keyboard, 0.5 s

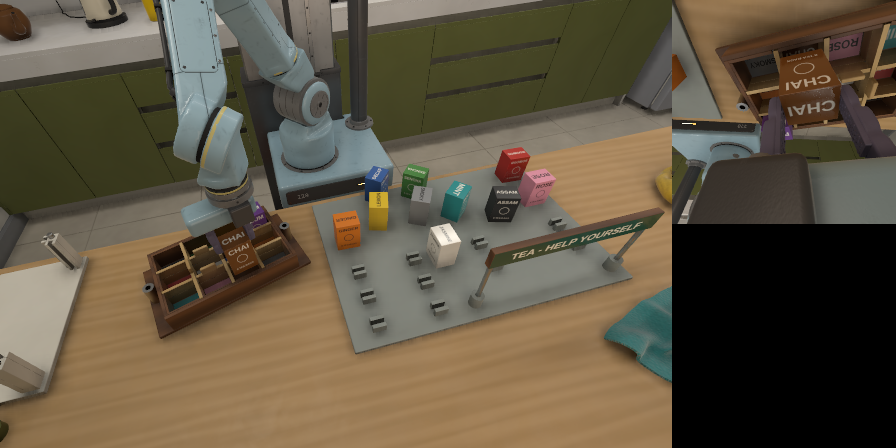R -180 432 396, 0 100 0, -86 0 -51, 46. Base. Camera 555, -4 72 69, 100 6 0

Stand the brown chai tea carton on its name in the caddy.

> f38 x3
